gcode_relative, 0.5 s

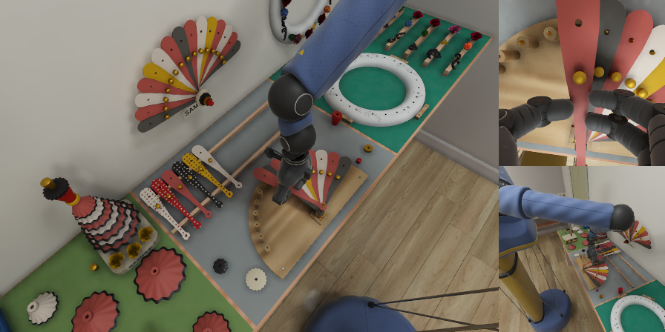R 577 -137 841, 0 0 -100, 12 -99 0, 13, tips 0 -21 159, 15 16 160, -15 14 160. Base. Camera 377 166 1590, 40 -32 -86, -72 -69 -8

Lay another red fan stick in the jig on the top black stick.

G91 G1 X0.2 Y-0.3 Z-3.7 A0.0 B0.0 C0.0 S0.0
M100 (index) 0.0 -1.3 -1.0
